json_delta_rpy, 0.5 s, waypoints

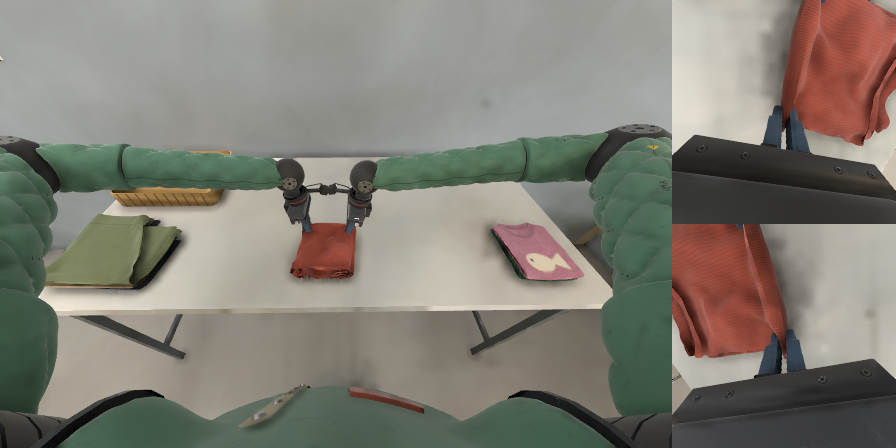R 629 -43 854, 0 17 -98, 100 -7 -1, 8. L 635 94 854, -2 -17 -99, -100 5 1, 8. Base. Head 0 48. Camera 143 0 1423, 66 0 -75, 0 -100 0

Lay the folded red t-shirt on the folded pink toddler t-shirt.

{"right": {"position": {"x": -24.5, "y": -0.9, "z": 112.9}, "rotation": {"roll": 0.0, "pitch": -1.0, "yaw": 1.6}, "grip": 0.06}, "left": {"position": {"x": -27.0, "y": -0.8, "z": 112.4}, "rotation": {"roll": -0.2, "pitch": -0.6, "yaw": 1.0}, "grip": 0.06}, "head": {"pan": 0.0, "tilt": -0.1}}
